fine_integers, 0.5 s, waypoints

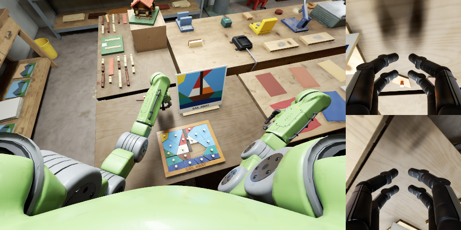R 383 -536 110, 0 0 -100, -82 57 0, 17, tips 18 -16 147, 18 17 146, -18 17 146, -18 -17 147. L 548 64 72, 14 1 -99, -12 99 0, 17, tips 18 17 146, 18 -17 147, -18 -17 146, -18 17 147. Base. Head 0 62. Camera 97 -2 781, 47 0 -88, 0 -100 0
38319,-53616,10975,-14544,27808,28,1701,1836,-1642,14656,1842,1659,14650,-1842,1651,14633,-1842,-1680,14652,54771,6419,7168,-1867,29930,92,1714,1821,1655,14649,1842,-1659,14653,-1842,-1706,14633,-1842,1705,14686,0,0,0,46,10815

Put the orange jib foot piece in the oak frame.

38371,-53630,10941,-14549,27815,36,1715,1837,-1661,14663,1842,1625,14667,-1842,1660,14629,-1842,-1655,14667,68565,7613,6416,648,29324,-56,1725,1806,1647,14645,1842,-1586,14644,-1842,-1678,14636,-1842,1668,14663,5,15,1,68,10787
